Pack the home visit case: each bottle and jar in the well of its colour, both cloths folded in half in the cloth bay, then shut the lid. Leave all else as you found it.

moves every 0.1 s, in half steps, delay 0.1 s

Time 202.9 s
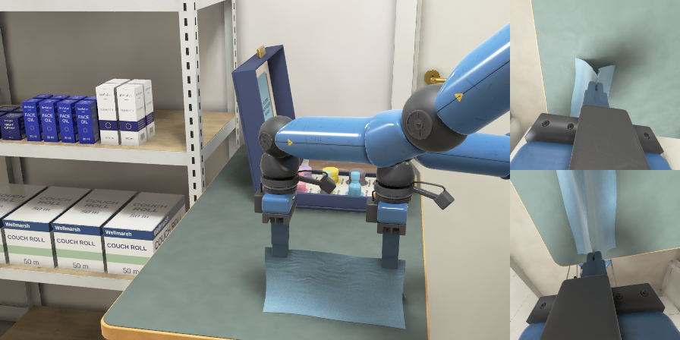C519 R561641516500600500522500597003e639589532 L512641529500600500522500598003e566560474

hold
hold
hold
hold
R500492500 L500492500
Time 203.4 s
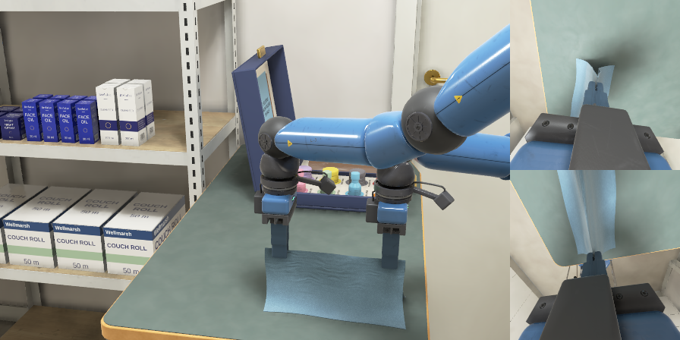C519 R561641516500600500522500597003e640589532 L512641529500600500522500598003e566561474

R500486500498500502500 L500484500
R500476500499500504500 L500476498
R502468500497500505500 L502468498498502498500
R501462496497500507500 L501462496
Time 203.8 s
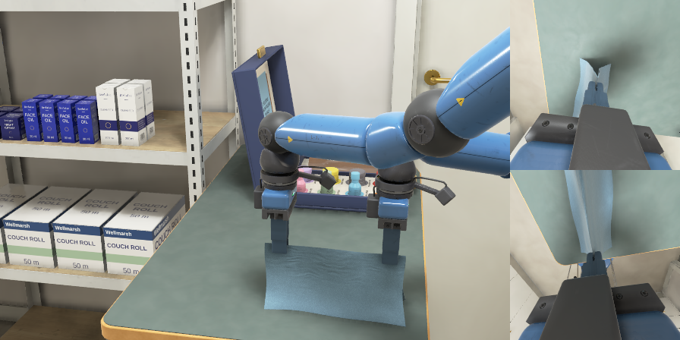C519 R561638516498600499522501597003e640589532 L512638529500600500522500598003e567562473

R500460492495500507500 L500460492500500502500
R499460484495500507500 L500460482
R500460480495502507500 L499460478500500502500
R499460476495502507500 L497460476501500504500
